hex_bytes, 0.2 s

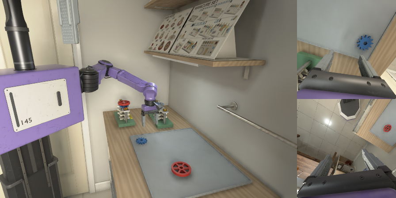R -148 -9 241, 0 100 0, 55 0 84, 94. L 14 471 985, 1 100 0, -91 1 -42, 76. Base. Camera 572, 0 30 95, 100 -1 0

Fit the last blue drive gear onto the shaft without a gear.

8008008008008008000008E29828EE80580E88F304800800800
